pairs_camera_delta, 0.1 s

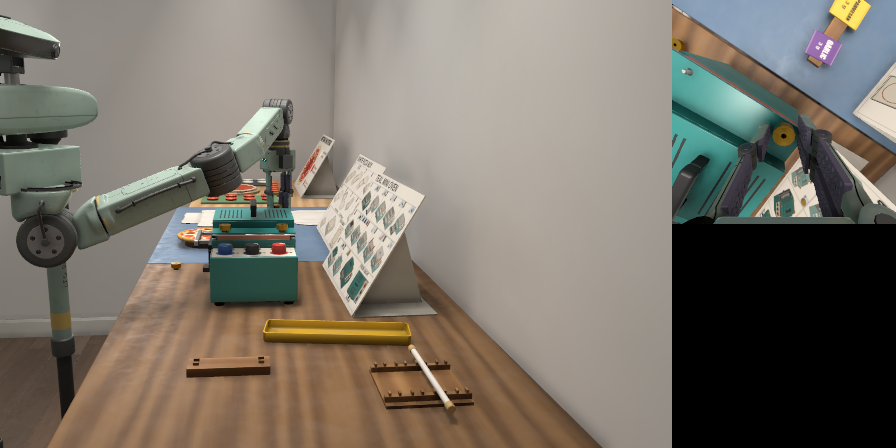R -158 -55 1751, -2 98 20, 76 -12 64, 35. Base. Camera 473, 2 -98 -20

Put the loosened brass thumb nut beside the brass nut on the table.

rotation rx=-0.7 ry=+30.9 rz=+6.2 | base forward=+0 left=+0 turn_left=+0.0
